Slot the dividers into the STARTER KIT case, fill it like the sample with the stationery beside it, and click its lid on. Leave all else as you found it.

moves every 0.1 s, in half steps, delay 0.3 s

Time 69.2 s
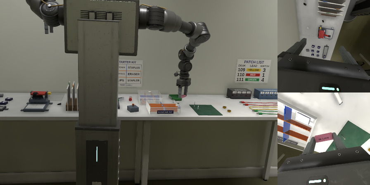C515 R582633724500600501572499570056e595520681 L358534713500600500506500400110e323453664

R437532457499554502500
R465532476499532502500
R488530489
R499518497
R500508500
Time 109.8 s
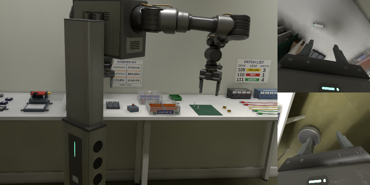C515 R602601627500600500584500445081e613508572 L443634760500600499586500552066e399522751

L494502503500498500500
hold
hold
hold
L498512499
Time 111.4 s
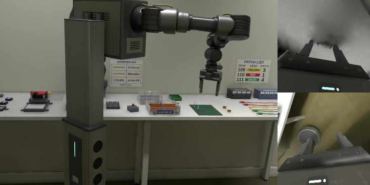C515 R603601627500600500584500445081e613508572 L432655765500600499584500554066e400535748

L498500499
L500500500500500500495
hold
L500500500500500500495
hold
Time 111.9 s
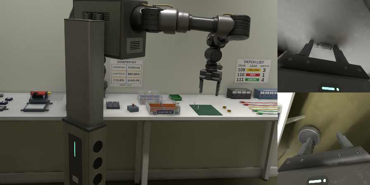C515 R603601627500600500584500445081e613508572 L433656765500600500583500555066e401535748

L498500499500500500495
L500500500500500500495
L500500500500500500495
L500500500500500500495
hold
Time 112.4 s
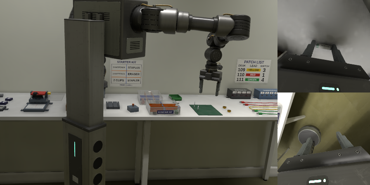C515 R603601627500600500584500445081e613508572 L433656765500600500583500555054e401535748

hold
L500498500500500500495
hold
L500500500500500500504
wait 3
L500486500
L501470498e490474506
L509440496e481452510
L520422488498504499500
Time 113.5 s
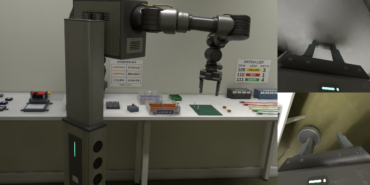C515 R603601627500600500584500445081e613508572 L433656765500600500583500555049e401535748

L549422472500506500500
L581436455500510500500
L609460441500514500500
L618480437499516502500e591502513
L620492433499514502500e607510508
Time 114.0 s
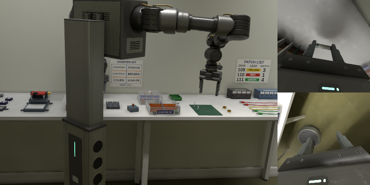C515 R603601627500600500584500445081e613508572 L437642763500600500584500554049e397526750

L622492434500514500500e611514501
L621492432498514499500e612514495
L619492432498516499500
L620492433500516500500
L623492433500516500500
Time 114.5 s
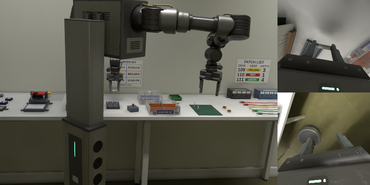C515 R603601627500600500584500445081e613508572 L465636747500600500590500543049e418526752

L623492433500514500500
L620492433500514500500e620504456
L620492433500514500500e620502447
L622490434501516498500e618500439
L620490433501516498500e611502430
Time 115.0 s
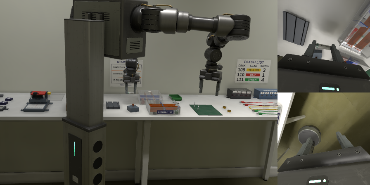C515 R603601627500600500584500445081e613508572 L495634731500600500595500531049e447530746

L617494436501514498500e606502423
L602508442500512500500
L581522455500510500500
L546532475
L515532492
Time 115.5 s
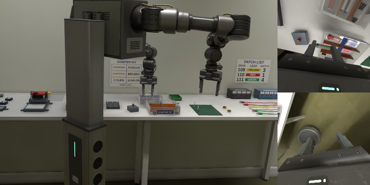C515 R603601627500600500584500445081e613508572 L525632714500600500598500519049e476530731

L499522502
hold
hold
hold
hold
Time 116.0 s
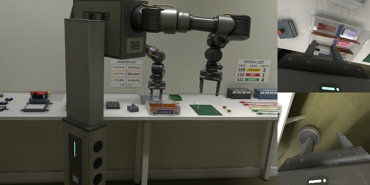C515 R603601626500600500584500445081e613508572 L536638708500600500599500514049e486535719

L500506500
L500512500
L498522499
L499526502
L498534499
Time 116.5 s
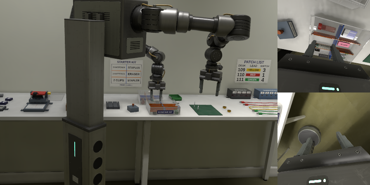C515 R603601626500600500584500445081e613508572 L536639708500600500599500514049e486536719

L501540498
L501542498
L499542502
L499536502
L500530500
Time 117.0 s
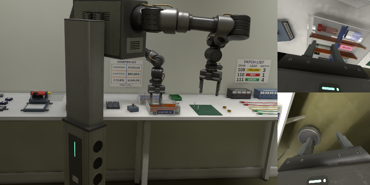C515 R603601626500600500584500445081e613508572 L536646708500600500599500514049e487541715

L500516500
L501506498501500498510
L500500500500500500504
L499498502500500500500
hold
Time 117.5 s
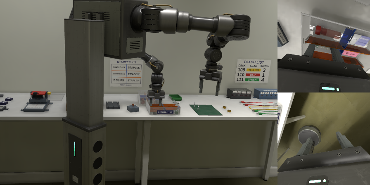C515 R603601627500600500584500445081e613508572 L536654708500600500599500514049e488547709

hold
hold
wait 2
L500488500
L500470500
L500438500
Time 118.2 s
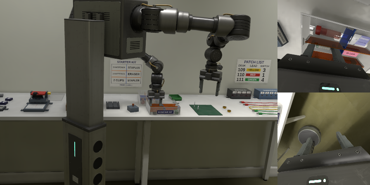C515 R603601626500600500584500445081e613508572 L536654708500600500599500514053e487546709

L492416502
L466416516e465438577
L431436531500500500497e441448588
L397464547
L379484555
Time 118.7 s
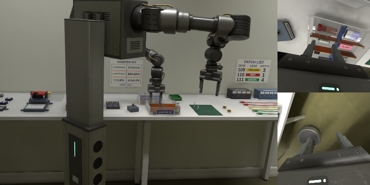C515 R603601626500600500584500445081e613508572 L535641709501600500599499514053e486539717

L370496559
L368498558499500502497
L368498558e382482561
L369498556e381480551
L371498557500498500500e376478544
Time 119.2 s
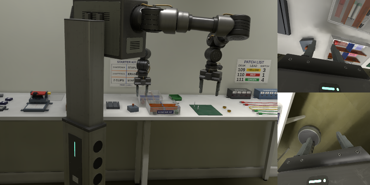C515 R603601627500600500584500445081e613508572 L509635721501600500599499514047e465531738

L371498557500492500497e372480535
L370496559500482500500
L371492557499470502500
L368492558499456502500
L372490556500446500500
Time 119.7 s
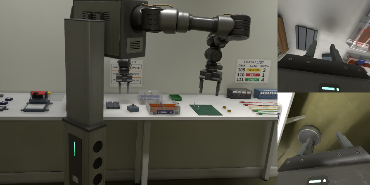C515 R603601626500600500584500445081e613508572 L477634735501600500598499517044e434527751

L372488556500438500500e374476489
L370488559500434500497e378470482
L373488558500434500500
L371488557500436500500
L371488557500436500500
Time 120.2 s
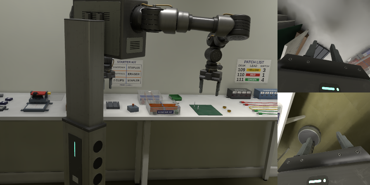C515 R603601627500600500584500445081e613508572 L445631749500600500583500556044e401522751

L373488558500436500500
L373488558500436500500
L376492556500436500500
L392512548499446502500
L415532538499456502500
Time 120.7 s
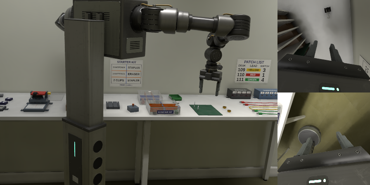C515 R603601626500600500584500445081e613508572 L413629763500600500540500592041e375517743

L451540523502476501500
L479536509502490501500e516510509
L497522501e514506508
hold
L501500498500500500500
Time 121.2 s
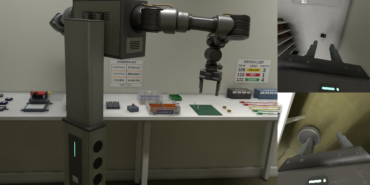C515 R603601627500600500584500445081e613508572 L392634773500600500504500600041e368518739

hold
hold
L501514498
L502530496500498500500
L500550496
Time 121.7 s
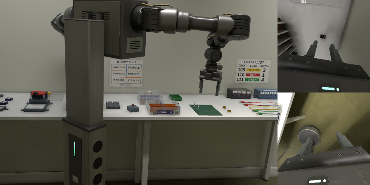C515 R603601626500600500584500445081e613508572 L392636773500600500504500600041e369518740

L499560497500498500500
L500566496
L501562498
L500550500
L500536500
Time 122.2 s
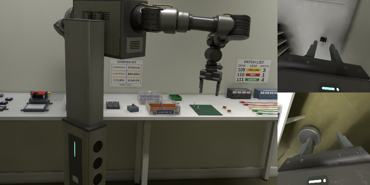C515 R603601626500600500584500445081e613508572 L392646772500600500503500600041e373524741

L501520498
L500508500
hold
L498500499500500500495
hold
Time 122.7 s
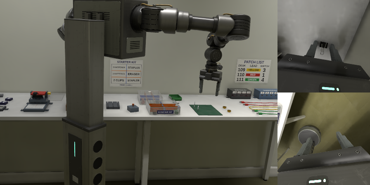C515 R603601627500600500584500445081e613508572 L392656772500600500503500600041e379532741

L500498500500500500495
L500498500500500500495
L500500500500500500495
L500500500500500500495
L500500500500500500495
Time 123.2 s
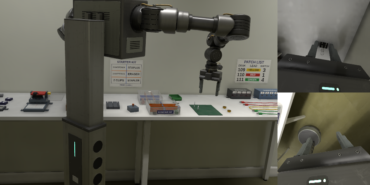C515 R603601627500600500584500445081e613508572 L392656772500600500503500600035e379533741

L500500500500500500495
L500500500500500500495
L500500500500500500495
hold
L500500500500500500495
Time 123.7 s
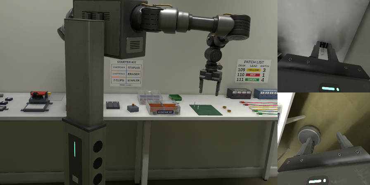C515 R603601627500600500584500445081e613508572 L392656772500600500503500600025e379533741

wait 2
L500490500
L501476498
L503454495500502500500
L511436488500508500500
L524420472500516500500
L537416457500524500500
L539420453500526500500e463448489
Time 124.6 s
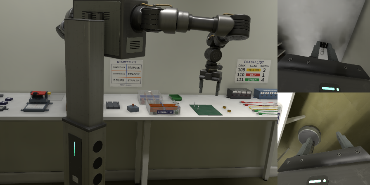C515 R603601627500600500584500445081e613508572 L392650771500600500504500600025e377529741

L535432460500522500500e476458494
L524454472500516500500e483474493
L516472484499510502500
L507488492
L503496499498502499500
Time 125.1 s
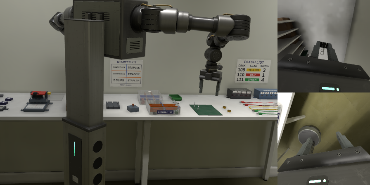C515 R603601626500600500584500445081e613508572 L401631762500600501521499598025e367516739

hold
hold
hold
B500500498
B500500491
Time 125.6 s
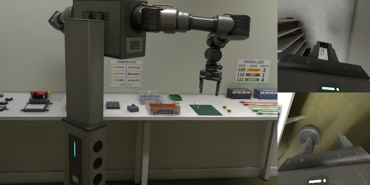C515 R603601627500600500584500445081e613508572 L402629761500600500525500597025e366514738

B500500481
R501500498 B500500470
R502500496 B500500460
R503502495 L504498497 B500500451
B500500442
L503500499 B500500436
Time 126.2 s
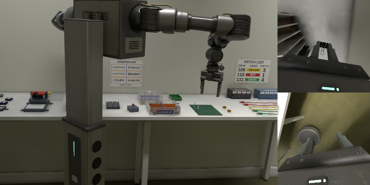C515 R603600620500600500581500441081e611508565 L409629763500600500529500596025e372514742

L502500501 B500500429
R499500497 B500500424
B500500420
B500500416
L501498498 B500500414
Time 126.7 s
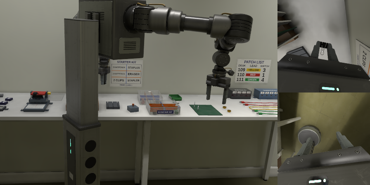C515 R603601588500600500567500426081e599508533 L444629770500600500549500587025e403514757

B500500415
B500500416
B500500418
B500500422
B500500428
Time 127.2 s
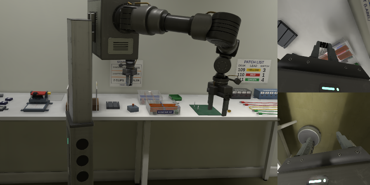C515 R592601546500600500542500409081e572508494 L493629766500600500572500569025e450514766

B500500433
R499498502 B500500441
B500500449
R501498503 L496502503 B500500457
B500500467
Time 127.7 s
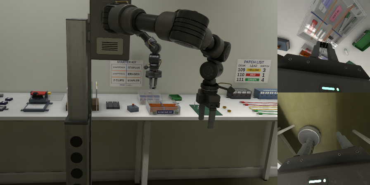C515 R571601511500600500516500401081e537508467 L536628750500600500588500547025e494514762

B500500477
R501500503 L499500502 B500500488
R503500504 L498500504
hold
hold
